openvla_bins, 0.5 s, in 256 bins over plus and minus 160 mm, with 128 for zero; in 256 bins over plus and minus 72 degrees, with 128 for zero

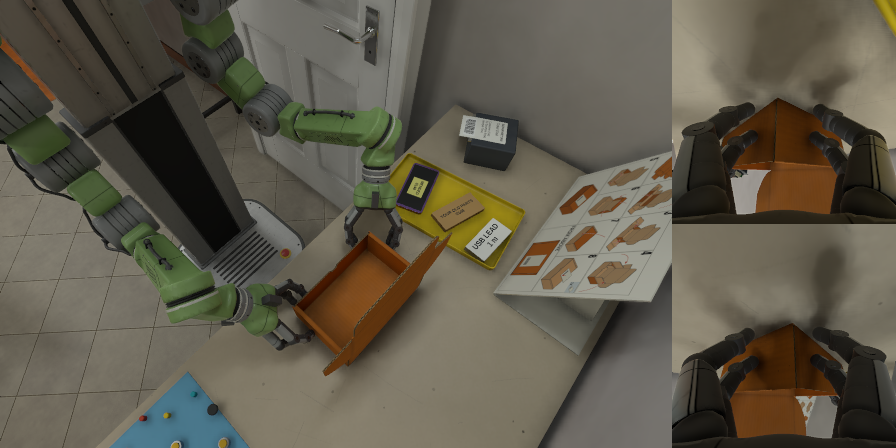R -75 193 751, 61 31 73, -17 -84 51, 64, tips 19 -40 147, 18 40 146, -18 40 146, -18 -40 146. L 83 43 828, -1 92 40, 100 5 -8, 64, tips 19 40 147, 18 -40 146, -18 -40 147, -18 40 147. Base. Camera 1578, -4 -50 -87

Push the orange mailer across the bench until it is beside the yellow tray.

128 128 128 128 128 128 130 128 128 128 128 128 128 128 128 128 128 128 128 128 128 128 128 128 128 131 128 128 128 128 128 128 128 128 127 128 128 128 143 131 128
